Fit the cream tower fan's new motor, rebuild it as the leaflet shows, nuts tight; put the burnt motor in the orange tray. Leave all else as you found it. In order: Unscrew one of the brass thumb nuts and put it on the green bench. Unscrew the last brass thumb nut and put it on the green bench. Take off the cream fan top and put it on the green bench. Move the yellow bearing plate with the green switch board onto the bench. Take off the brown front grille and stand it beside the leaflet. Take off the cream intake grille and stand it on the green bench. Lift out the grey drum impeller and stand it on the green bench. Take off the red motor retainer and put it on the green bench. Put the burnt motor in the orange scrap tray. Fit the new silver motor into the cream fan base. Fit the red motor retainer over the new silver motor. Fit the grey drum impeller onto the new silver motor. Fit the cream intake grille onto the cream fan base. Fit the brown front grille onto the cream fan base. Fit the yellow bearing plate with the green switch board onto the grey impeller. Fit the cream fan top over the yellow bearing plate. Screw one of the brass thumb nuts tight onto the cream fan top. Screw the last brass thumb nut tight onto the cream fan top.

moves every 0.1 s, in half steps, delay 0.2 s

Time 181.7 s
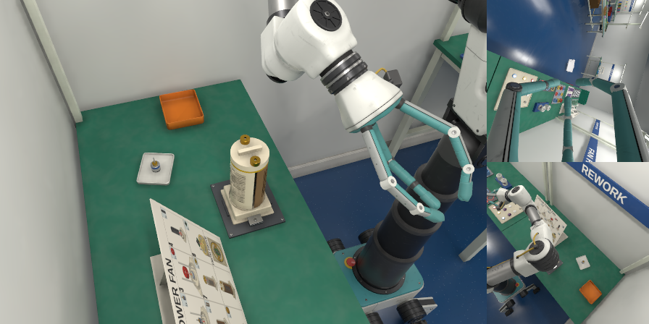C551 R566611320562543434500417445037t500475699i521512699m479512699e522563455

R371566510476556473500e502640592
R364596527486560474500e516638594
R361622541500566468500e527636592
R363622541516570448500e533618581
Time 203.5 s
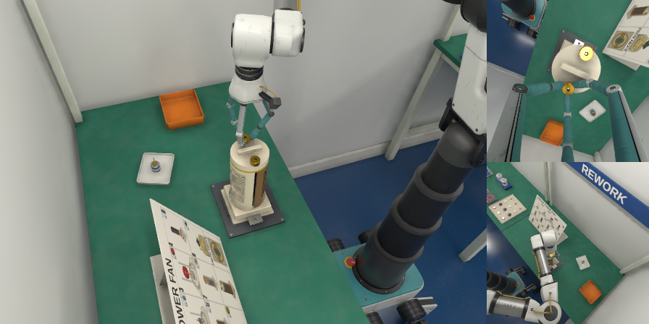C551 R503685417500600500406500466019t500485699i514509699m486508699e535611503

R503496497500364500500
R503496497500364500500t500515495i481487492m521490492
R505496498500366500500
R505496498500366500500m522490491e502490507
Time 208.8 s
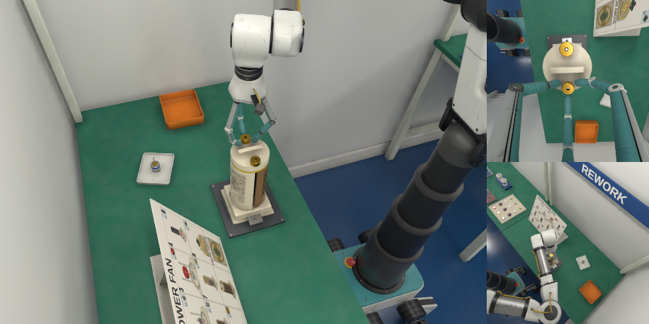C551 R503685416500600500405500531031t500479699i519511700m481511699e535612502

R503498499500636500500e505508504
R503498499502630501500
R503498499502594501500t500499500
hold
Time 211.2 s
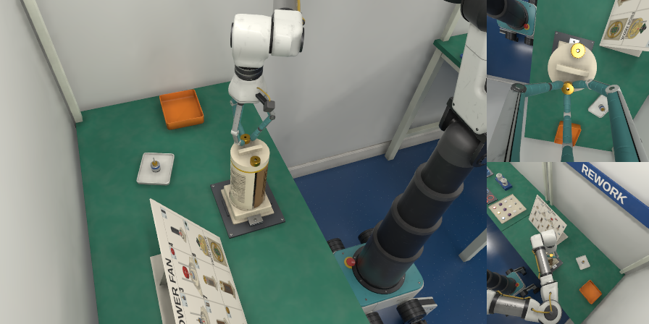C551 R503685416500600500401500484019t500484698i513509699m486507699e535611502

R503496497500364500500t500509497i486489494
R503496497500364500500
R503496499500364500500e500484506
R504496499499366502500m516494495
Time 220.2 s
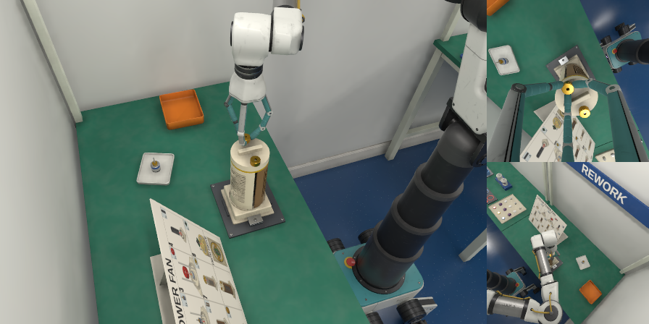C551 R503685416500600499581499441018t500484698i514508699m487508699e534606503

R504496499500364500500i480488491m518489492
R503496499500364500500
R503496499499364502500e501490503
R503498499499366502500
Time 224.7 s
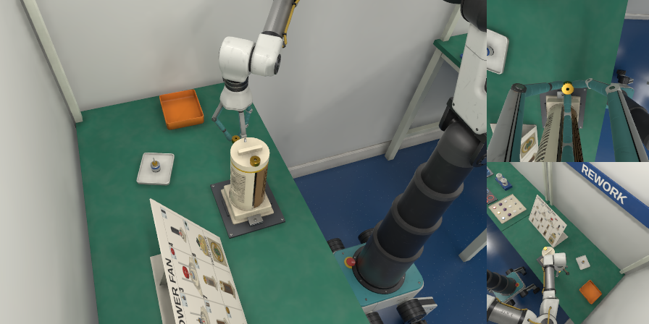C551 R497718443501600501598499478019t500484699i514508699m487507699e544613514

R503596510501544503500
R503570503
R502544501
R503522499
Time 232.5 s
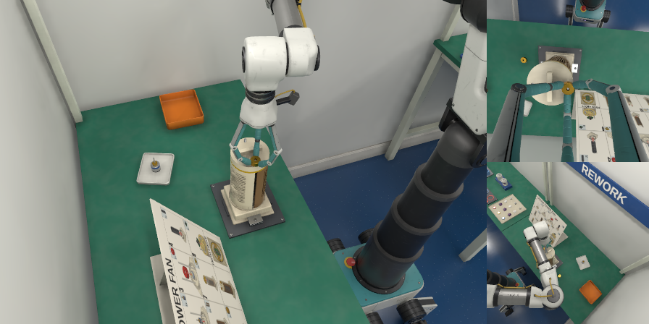C551 R509685399501600500500500400018t500485698i513509699m486507699e527610489

R504496499502356501500e499484504
R503496499502358501500
R503496499502358501500
R503496499500358500500i479484490m525490490e499482504
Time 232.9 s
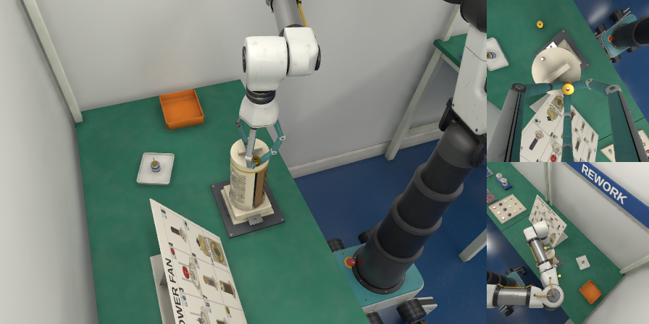C551 R509685399500600500574499433018t500485698i513509699m486507699e527608489

R503496499500356500500
R503496499500356500500
R504496499500358500500
R503496499499358502500
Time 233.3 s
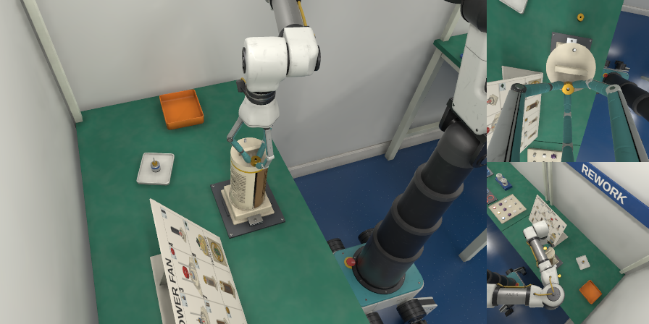C551 R509685399500600500600500509018t500485698i514508699m486507699e526605488

R503496499499358502500e501484509
R503496499500364500500
R502496501500402500500
hold
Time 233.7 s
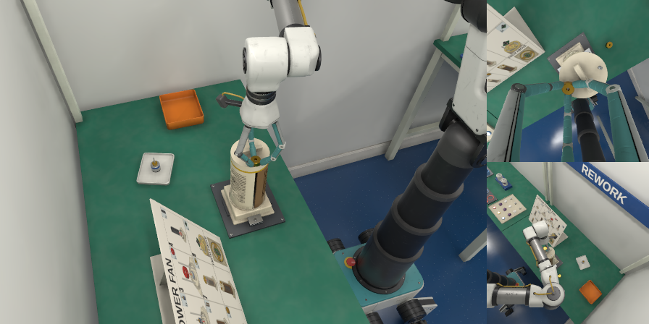C551 R510685399500600500561500579018t500485698i514508699m486507699e526604488

hold
hold
hold
hold
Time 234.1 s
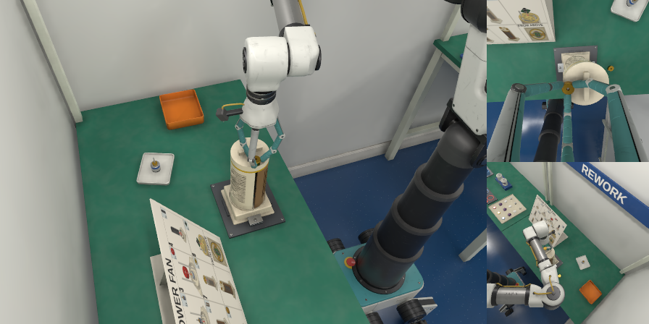C551 R510685399500600500522500598018t500485698i514508699m486507699e526602488

R503496499500506500500t500508498i489492496m512495496
R503496499500518500500t500499500i500500501m500500501
R503498499500556500500i501500500m499500500
R503498499500596500500t500499500i501501500m499501500
R503498499500626500500t500499500i501501499m499501499e503508503
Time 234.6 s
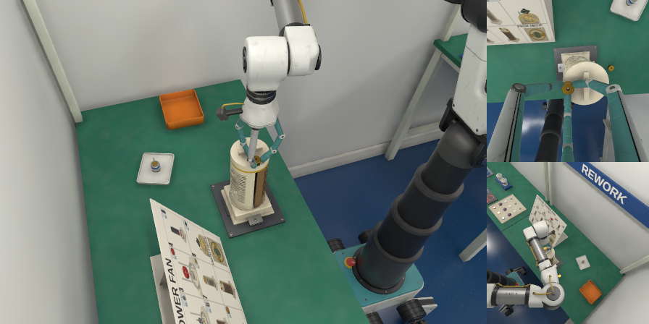C551 R510685399500600500528500596021t500483698i515508700m485508700e526603489

R503498499500636500500i501502499m499500499
R503498499500640500500t500499500
R504498499500642500500t500500499
R503498499500642500500
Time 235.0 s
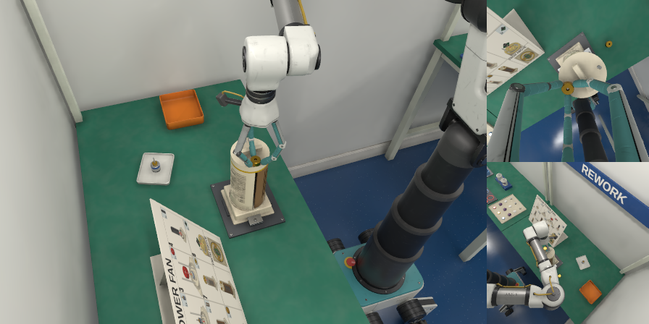C551 R509685399500600500583500556025t500482698i516510699m483509699e526604489

R503498497500642500500t500499501i501500501m498501501e502510501
R503498497500642500500t500499501
R503498499501642498500t500499501
R503498499501642498500t500498500i501500500
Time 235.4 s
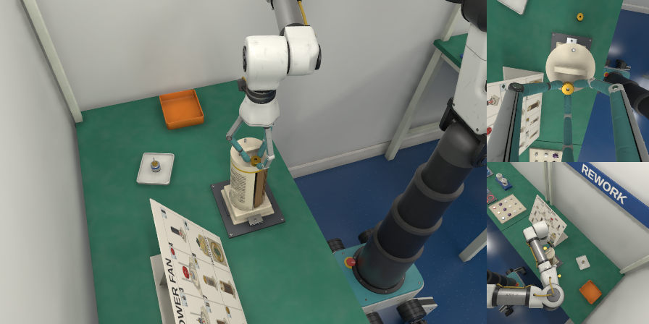C551 R509685399500600500599500487026t500481698i517510699m483509699e526606489

R503498499501642498500m499501500
R503498499500642500500e504512501
R503498497500642500500t500499501
R504498499500642500500
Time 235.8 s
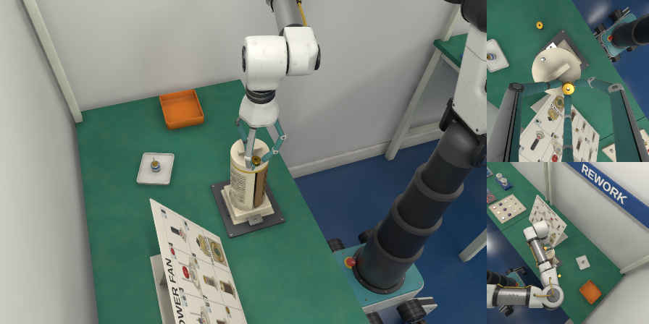C551 R509685399501600500557499418029t500479699i518510699m481510700e527609489

R504498499500642500500
R503498499500642500500e504512501
R503498497500642500500
R503498499500642500500
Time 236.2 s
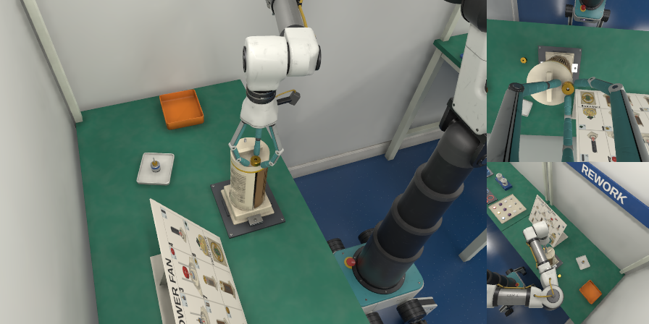C551 R509685399500600500469500405031t500478700i519510699m481511700e527612489

R503498499500642500500
R503498499500642500500e505514504
R505500498500642500500
R503498499500642500500
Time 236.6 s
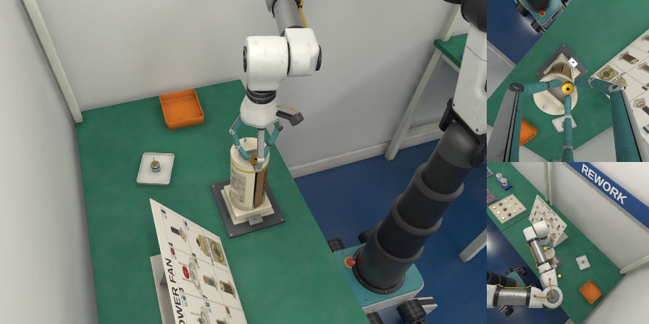C551 R509685399500600500409500458031t500478700i519510699m481511700e528615489

R503498499500642500500
R502498501500642500500e506516502
R503498499500642500500
R503498499500642500500m498501501
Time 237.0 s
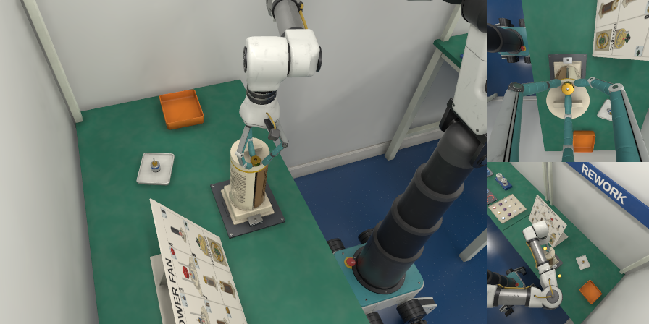C551 R509685399500600500404500529029t500478700i519510699m483510699e528617488

R503498497500634500500m499500500
R503498499500596500500
R503498499500552500500
hold
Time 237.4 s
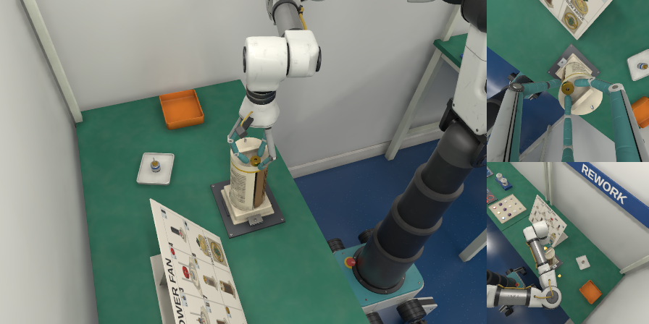C551 R509685399500600500463500593031t500478700i519510699m481511700e529621488

Rm501500500
hold
hold
R504498499500496500500t500506500i496498500m504498500
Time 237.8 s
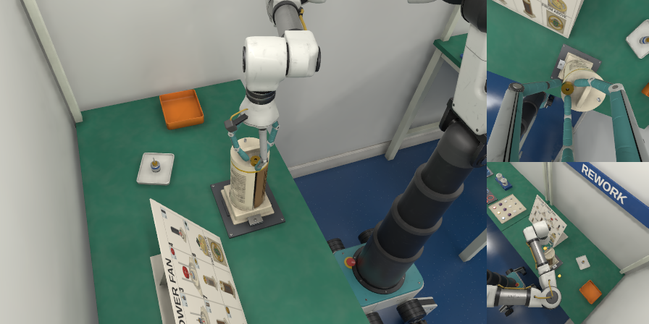C551 R509685399500600500477500597030t500478700i519510699m481511699e529621488

R504498499500492500500
R503498499500484500500t500506500i496498500m504498500
R503498499500472500500t500501500i496498500m504498500e498486506
R503498499500438500500i499500500m500499500
R503498499499400502500t500508497i493495497m508496497
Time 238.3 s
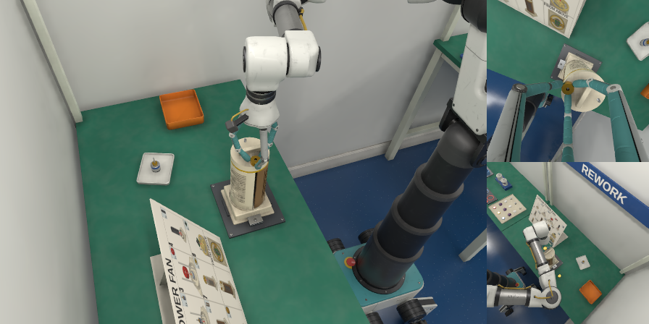C551 R510685399500600500473500596022t500483700i515509700m485509700e529621488

R503498499499374502500t500515495i486490494m516492494
R503498499499364502500t500519493i480486491m522489491
R503496499500360500500
R503496499502360501500e496478505
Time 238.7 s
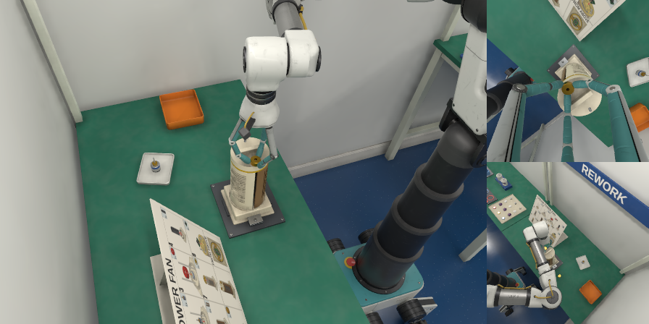C551 R510685399500600500425500566019t500484699i513509699m486508699e529618488

R503496499500360500500
R503496499500360500500
R503496499500360500500
R503496499500360500500e497482503
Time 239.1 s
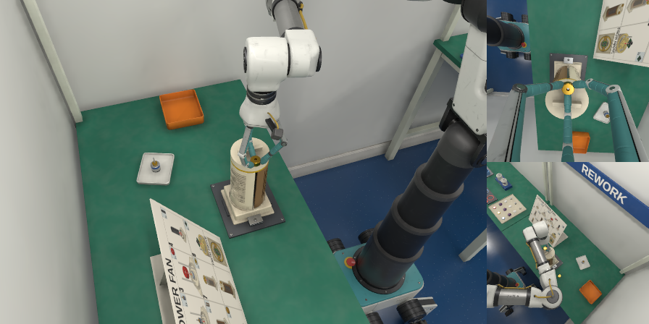C551 R510685399500600500400500501019t500485699i513509699m486508699e528615489

R503496499500360500500
R503496499500360500500i481485491m521489491
R503496499500358500500e498480506
R503496499500358500500
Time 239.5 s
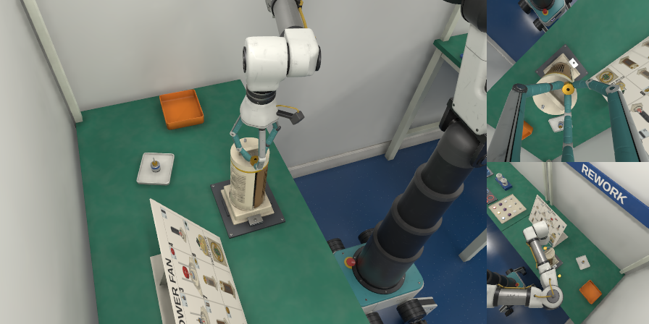C551 R510685399500600500431500428019t500485699i513509699m486508699e528613489

R503496497500360500500
R503496497499360502500
R505496498499360502500
R504496499499358502500e499482504
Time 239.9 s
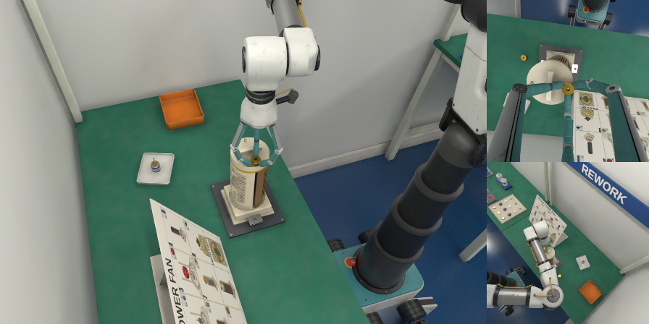C551 R509685399501600500505500400019t500485699i514508699m486508699e527610489

R504496499500360500500
R503496499500360500500
R503496499502360501500
R504496499501360503500
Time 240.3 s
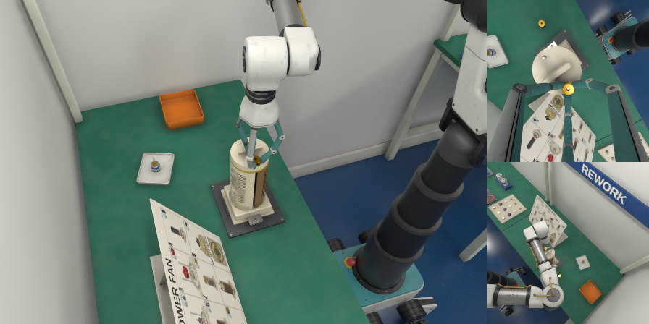C551 R509685399500600500582499443019t500485699i514508699m486508699e526607489

R504496499499360502500e500482506
R503496499500360500500
R503496499500358500500
R503496499500358500500
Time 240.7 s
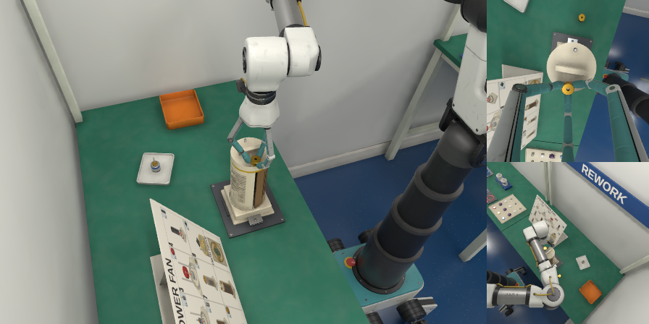C551 R509685399500600500599500511019t500485699i514508699m486508699e526606489

R503496499500360500500
R503496499500368500500t500516495e499486502
R503496499499406502500
R503496499499448502500
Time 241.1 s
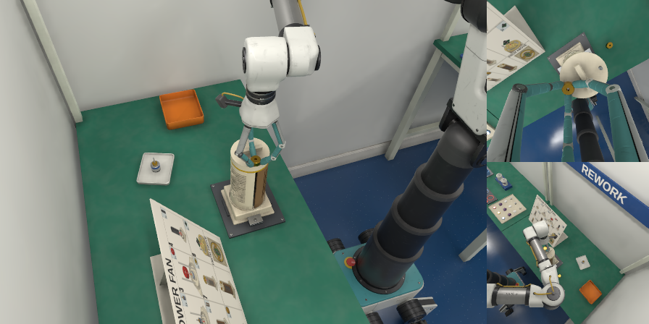C551 R510685399500600500552500586019t500485699i514508699m486508699e526603488

hold
hold
hold
hold
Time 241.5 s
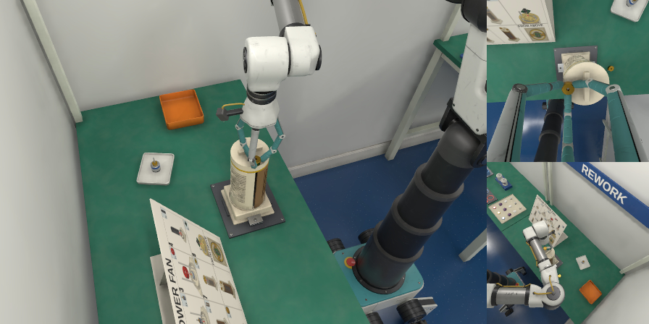C551 R510685399500600500522500598019t500485699i514508699m486508699e525602488

R503496499500506500500t500508497i490493496m511495496
R503496499500518500500t500501500i500500501m500500501
R503496499500556500500t500499500i501500500m499500500
R503498499500596500500t500499500i501501500m499500500
R503498499500626500500t500498500i501501499m498500499
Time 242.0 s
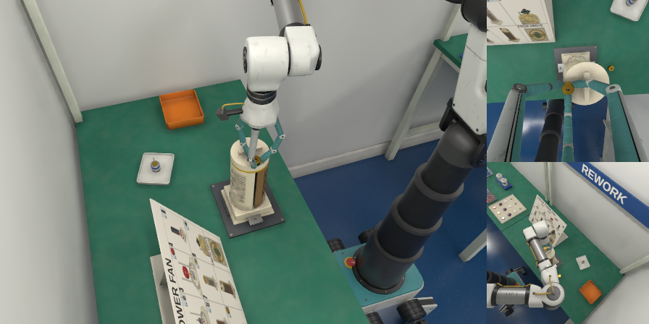C551 R510685399500600500525500597020t500484699i515508700m486509699e526602488

R503498499500638500500t500498500i502502500m498501500e503512503
R504498499500640500500t500497500i502502500m498501500
R504498499500642500500i502501500
R504498499500642500500t500498500e503510503
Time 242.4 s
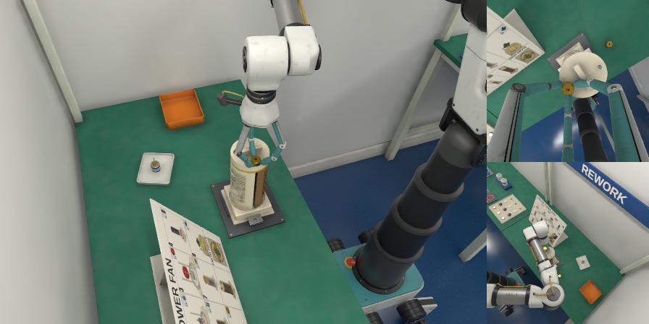C551 R509685399500600500583500555026t500481699i517510699m483510699e526604489

R503498499500642500500m499500500
R503498499500642500500
R503498499501642498500
R503498499501642498500e503510503
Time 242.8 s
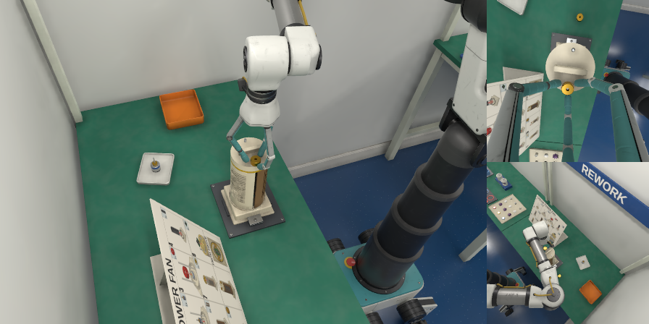C551 R510685399500600500599500487030t500478699i519511699m482511699e526606489

R503498499500642500500
R503498497500642500500
R503498497500642500500
R503498499500642500500
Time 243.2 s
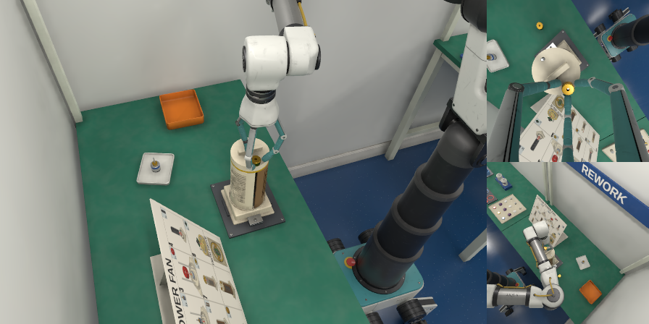C551 R509685399500600500557500418030t500479699i519511699m482511699e527608489

R503498499500642500500e505514504
R504498499500642500500
R503496497500642500500
R504498499500642500500
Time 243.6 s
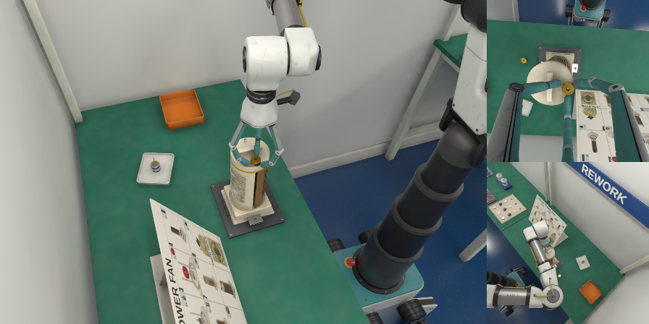C551 R509685399500600500479500402030t500479699i519511699m482511699e527611489

R503498499500642500500e505512504
R503498499500642500500
R503498499500642500500
R503498499500642500500
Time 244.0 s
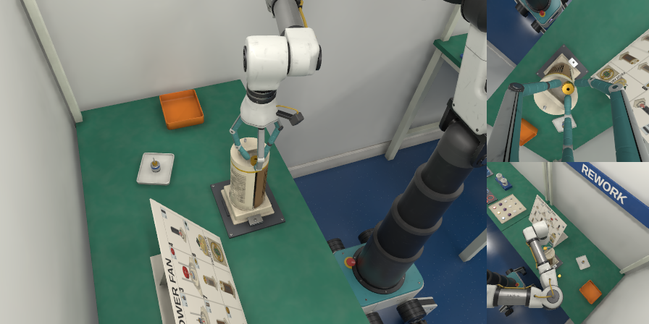C551 R510685399500600500409500459030t500478699i519511699m482511699e528614489

R503498499500642500500e505514504
R504498499500642500500m498501500
R503498499500642500500m497501501
R503498499500642500500
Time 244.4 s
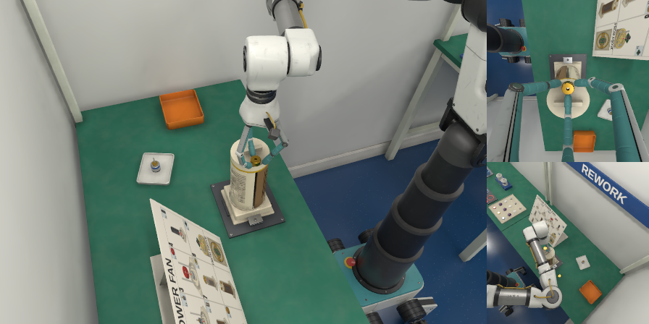C551 R510685399500600500404500529029t500478699i519511699m483510699e528616488

R503498497500634500500m499500500
R503498497500596500500m501500500
R503498499500552500500
hold
